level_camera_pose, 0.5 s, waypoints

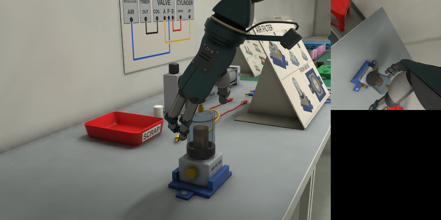R 58 169 563, 4 81 58, -76 40 -51, 87, tips 15 -7 124, 21 98 125, 4 92 125. Camera 297, -1 27 96, 100 3 0
R515542391504581558424540449087t500500500i500500500m500500500

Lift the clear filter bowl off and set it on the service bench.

R514543391506599509405502532073t500509501i500496500m500499501
